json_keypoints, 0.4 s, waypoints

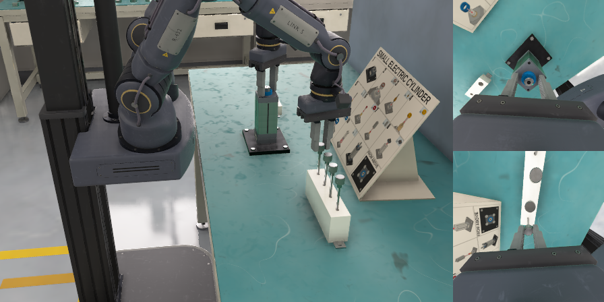R 458 -304 151, 0 0 -100, -98 -20 0, 18. L 390 3 171, 0 0 -100, -75 -66 1, 43. Base. Camera 136 -1270 680, 9 87 -48, 99 -11 -1
{"right": {"points": [458.7, -304.9, 270.5, 477.0, -300.7, 150.5, 439.7, -308.3, 150.5]}, "left": {"points": [390.8, 3.6, 291.4, 366.6, -17.7, 171.6, 414.1, 23.9, 171.3]}, "base": [0.0, 0.0, 0.000]}

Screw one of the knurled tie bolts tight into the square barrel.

{"right": {"points": [458.7, -305.0, 280.5, 468.4, -302.6, 160.5, 448.8, -306.6, 160.5]}, "left": {"points": [390.9, 3.4, 301.1, 366.6, -18.0, 181.3, 414.0, 23.7, 180.9]}, "base": [0.1, 0.1, 0.000]}
